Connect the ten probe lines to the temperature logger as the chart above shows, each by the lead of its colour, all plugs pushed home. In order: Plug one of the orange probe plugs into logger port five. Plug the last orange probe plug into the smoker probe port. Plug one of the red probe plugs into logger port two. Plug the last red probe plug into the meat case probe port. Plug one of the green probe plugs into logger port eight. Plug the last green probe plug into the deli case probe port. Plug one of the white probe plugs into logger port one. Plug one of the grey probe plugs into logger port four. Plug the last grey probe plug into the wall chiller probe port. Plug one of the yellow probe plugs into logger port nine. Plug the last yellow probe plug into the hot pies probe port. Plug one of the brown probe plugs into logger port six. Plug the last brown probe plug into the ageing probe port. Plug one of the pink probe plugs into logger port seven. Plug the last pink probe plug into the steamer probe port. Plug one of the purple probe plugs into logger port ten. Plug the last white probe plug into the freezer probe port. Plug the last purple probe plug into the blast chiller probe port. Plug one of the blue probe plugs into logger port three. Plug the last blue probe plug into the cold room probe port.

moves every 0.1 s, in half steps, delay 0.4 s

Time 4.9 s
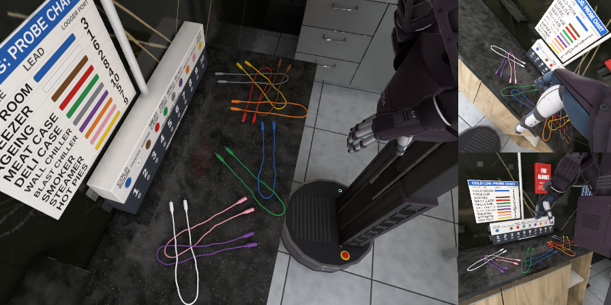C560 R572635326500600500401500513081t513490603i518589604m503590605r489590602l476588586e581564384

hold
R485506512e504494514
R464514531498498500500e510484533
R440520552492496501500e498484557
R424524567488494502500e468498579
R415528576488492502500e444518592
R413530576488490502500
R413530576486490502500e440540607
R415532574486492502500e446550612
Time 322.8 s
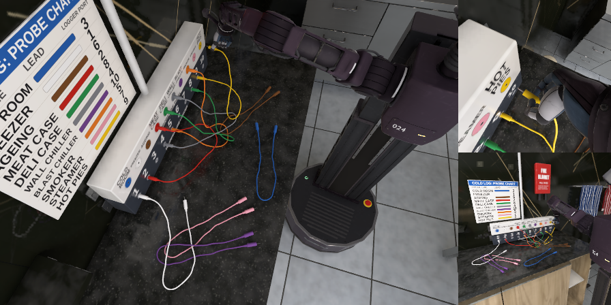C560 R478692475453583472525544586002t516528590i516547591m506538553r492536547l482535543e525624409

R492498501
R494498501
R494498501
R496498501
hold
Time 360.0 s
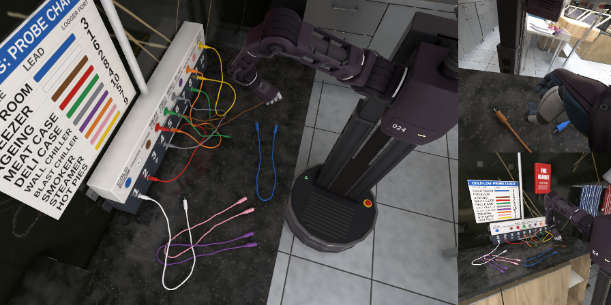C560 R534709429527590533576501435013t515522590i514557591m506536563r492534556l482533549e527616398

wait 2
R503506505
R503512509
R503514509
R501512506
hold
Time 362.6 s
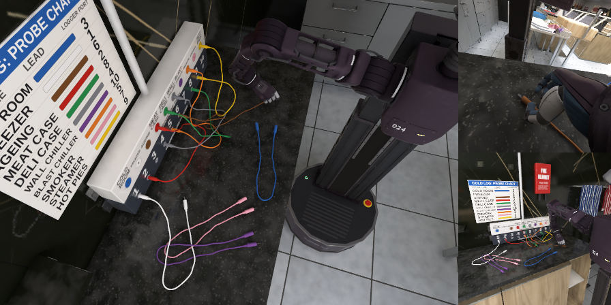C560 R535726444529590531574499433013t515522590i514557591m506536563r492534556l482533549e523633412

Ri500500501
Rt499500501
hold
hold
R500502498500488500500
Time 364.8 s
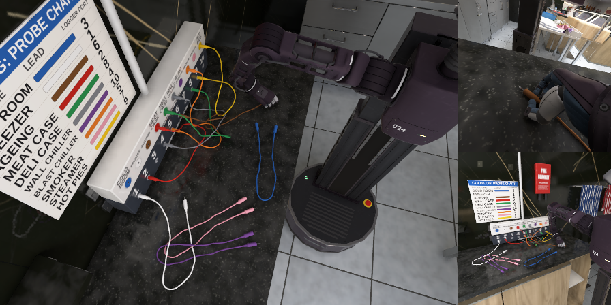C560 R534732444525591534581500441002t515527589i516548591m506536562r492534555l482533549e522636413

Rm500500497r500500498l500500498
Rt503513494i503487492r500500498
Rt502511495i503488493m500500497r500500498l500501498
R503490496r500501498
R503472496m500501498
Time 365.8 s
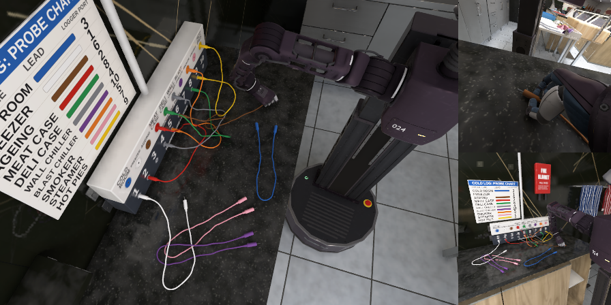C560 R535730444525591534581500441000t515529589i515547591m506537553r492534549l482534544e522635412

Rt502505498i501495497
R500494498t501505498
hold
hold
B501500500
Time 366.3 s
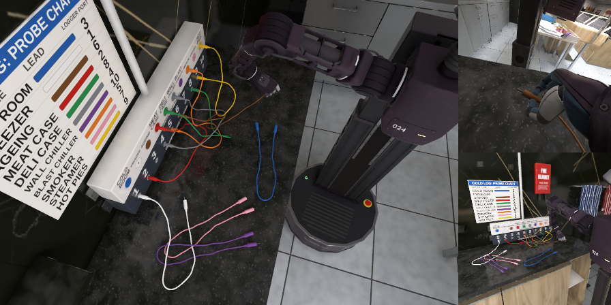C560 R535715444525591534581500441002t515528590i515548591m506538552r492536547l482535543e524624407

B508501500
B521504500
B536507500
B549509501
B558510501
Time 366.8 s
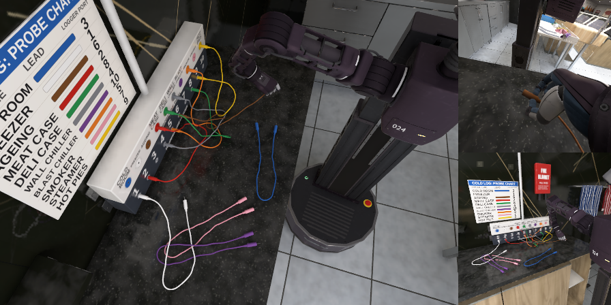C560 R534715444525591534581500441002t515528590i516548591m506538552r492536547l482535543e524624406

B561510501
B560510500
B554510500
B546508500
B532506501
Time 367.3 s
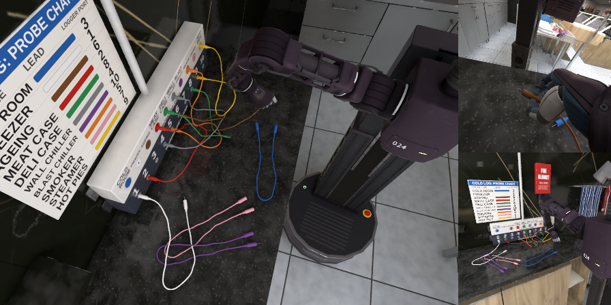C560 R529715425525591534581500441002t515528590i516548591m506538552r492536547l482535543e519624388

B517503501
hold
hold
hold
hold
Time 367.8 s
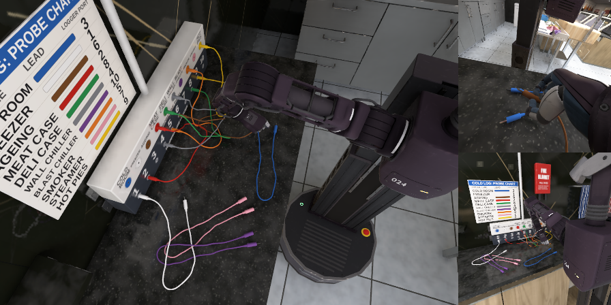C560 R521715399525591534581500441002t515528590i516548591m506538552r492536547l482535543e511624363

hold
hold
hold
hold
R482488485500494502500t502505498
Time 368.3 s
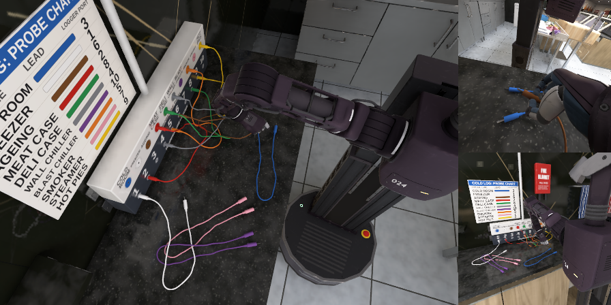C560 R521715399525591534581500441002t515528590i516548591m506538552r492536547l482535543e511624362

R463478471501488504500
R455474466501476506500
R459478468501468508500
R463480471501462508500
R465478471500462510500
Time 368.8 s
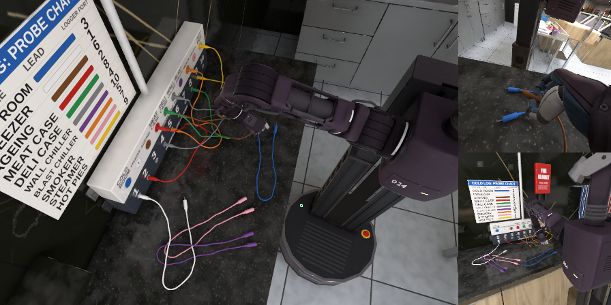C560 R520714398524591534582500442002t515528590i516548591m506538552r492536547l482535543e511623361

R465478471500462510500
R465478471500462510500
R464480473498462510500
R462480473498460510500
R462478473496460509500e516476480
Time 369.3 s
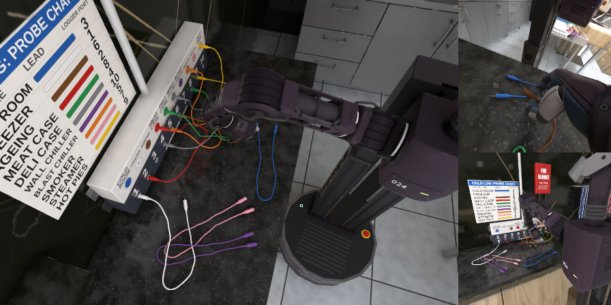C560 R508709391508592539594507466002t516528590i516548591m506538552r492536547l482535543e513617351

R464478473496462509500e517476485
R466478474496462509500
R464480473496460509500
R462478473494462509500
R462480473494462509500
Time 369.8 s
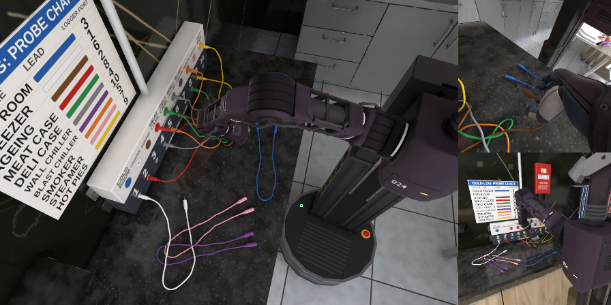C560 R498704384487592537599515500002t516528590i516548591m506538552r492536547l482535543e517611342

R464480475492462509500
R466480476493460507500
R466478474493460507500
R464478473493462507500
R464478473493462507500
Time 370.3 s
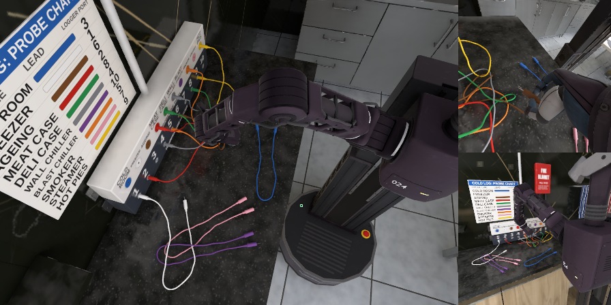C560 R487698377469592525592523531002t516528590i516548591m506538552r492536547l482535543e522605338

R464480475493462505500t500507497i500494497
R464480475491462504500e507488528
R461480477491462504500
R461482477491462504500
R461482479491462504500e499500518
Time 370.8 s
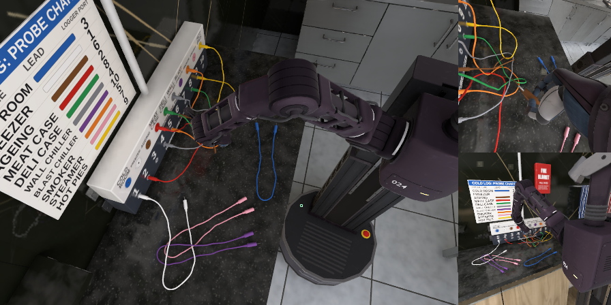C560 R477693370459591506575530559002t516528590i516547591m506538552r492536547l482535543e525601339

R459486478489460502500e495504515
R457488480489462502500e489510516
R446494484491464503500e478520520
R435498488493470503500e469534517
R430510495496482501500i501493496e459550515
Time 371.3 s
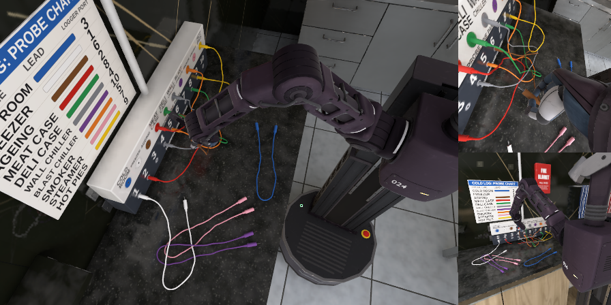C560 R467689363457589485551538578002t516528590i515547591m506538552r492536547l482535543e527598345

R431520502t501508497i502492496
R444524508t501510496i502490495
R459520511t501511495i502489494
R480510509t502513493i502488492
Rt501511494i501489493
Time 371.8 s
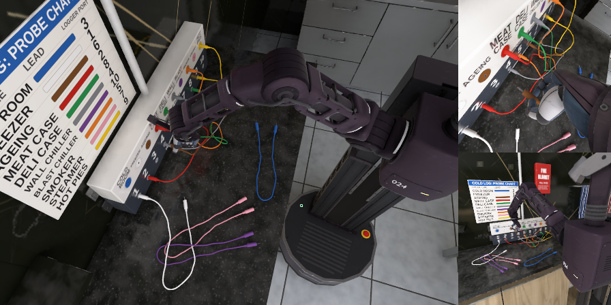C560 R452688359463587468527543586002t516528590i515547591m506538552r492536547l482535543e521605348

Rt501507497i501493496r499501499
Rt500506497i501494496
hold
Rt501506497
hold
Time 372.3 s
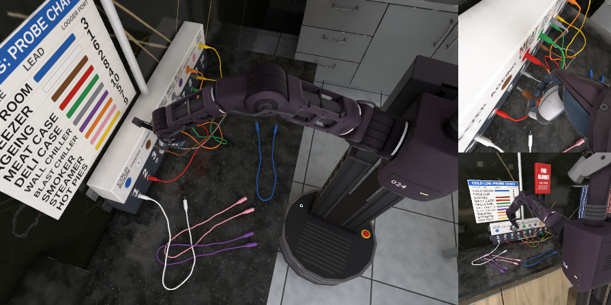C560 R443692361463587467527544586001t516529590i516547592m506538552r492536547l482535543e515614350

hold
hold
R498500502502496502500
R493502503503490507500
R489502506504488509500
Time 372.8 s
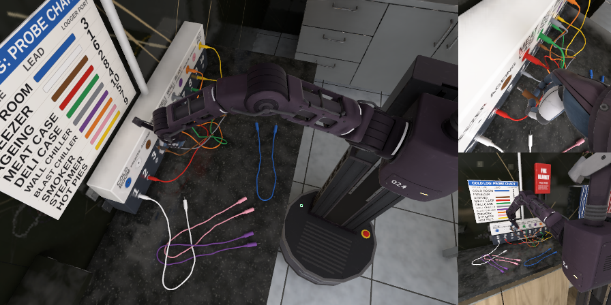C560 R443692361463587467527544586002t516528590i515547591m506538552r491536547l481536543e515614350

R486500508503490509500
R487500506503494507500
R489500504
R493500503
R493498503
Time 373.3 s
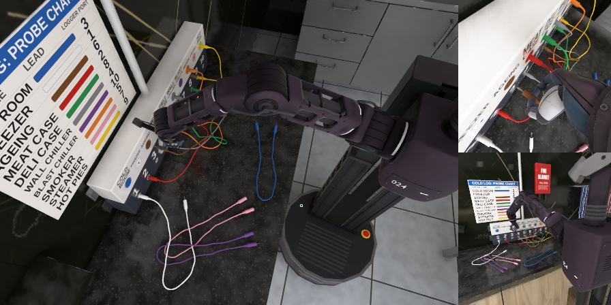C560 R441693362462586467521543588002t516528590i515547591m506538552r491536547l481536543e515614351

R494498501
R494498501
hold
Rt500507497i501493496
Rt501508496i502492495
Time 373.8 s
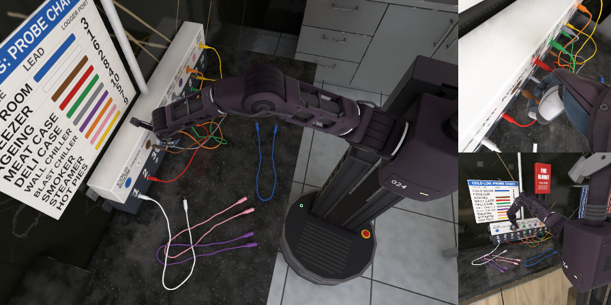C560 R438693363460586467518543589002t516528590i515547591m506538552r491536547l481536543e513616351

Rt501510495i502490494
Rt501511495i502489494
Rt501512494i501488492
Rt502514493i501486491
hold
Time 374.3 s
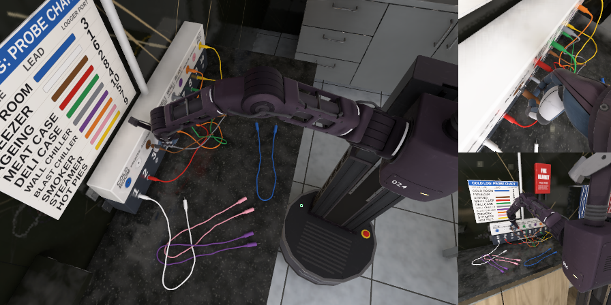C560 R437693363460586467517543589002t515528590i516547591m506538552r491536547l481536543e513617351

hold
hold
Rt502510495i502490494
R498496500501506506500
R496494499501512514500t502509495
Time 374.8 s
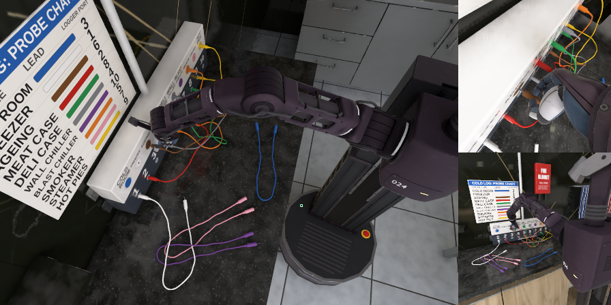C560 R437693363460585467517543589001t515529590i516547592m506538552r491536547l481536543e513617351

R492494499505514519500t502510495i502489493
R490496500505514519500t503512494i503487492
R488498500505516519500t503514492i503485490
R488498500503514517500t503516491i503484488
R486498499502510511500t504518489i504482487
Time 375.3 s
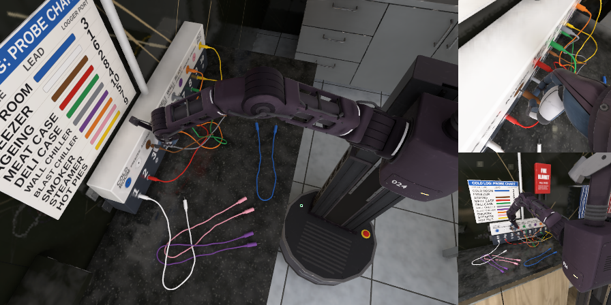C560 R437692363455584469519543588001t515529590i515547592m506538552r491536546l481536543e513616350

R484498501502508502500t504520488i505481485
R481498503
R481498503
Rt505519488
hold
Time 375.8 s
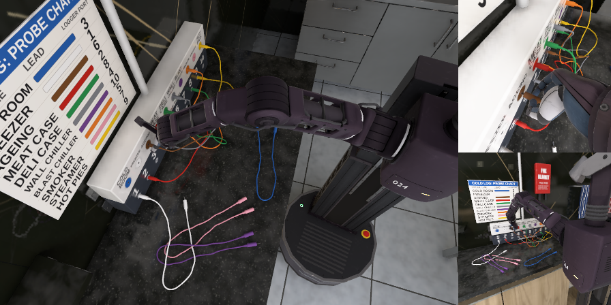C560 R435692364441578477524543587001t514529590i515548592m506538552r491536546l481536543e514616343

hold
R492500501
hold
hold
R496500499t502510495i502489494
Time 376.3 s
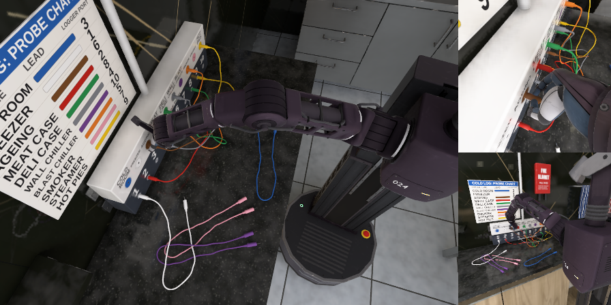C560 R433692364441578479526543587001t512529590i515548592m506538552r491536547l481536542e513618344

R498500498t500500501i500499500
R498500498t499498500i499502500
R501500496t500495500i498504499
R503500496t500491500i498509499m500499502r500500501l500500501
R507496497t502492501i499509499m500499506r501497503l501498503
R518480503t502497501i499505500m500498506r500499504l501498505
R530464505i500501500m500499506r500499506l500499503
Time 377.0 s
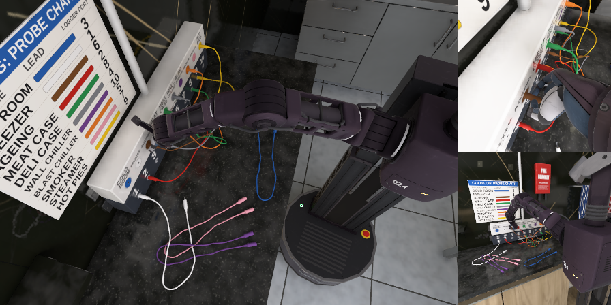C560 R433692364441578479526543587002t512528590i516549592m506538552r491536546l481536542e513618343

R553454499m500500504l500500501
R573450489m500501503r500499504l500500501
R583456476
R583466470l500500501
R568476472r500500501l500500501
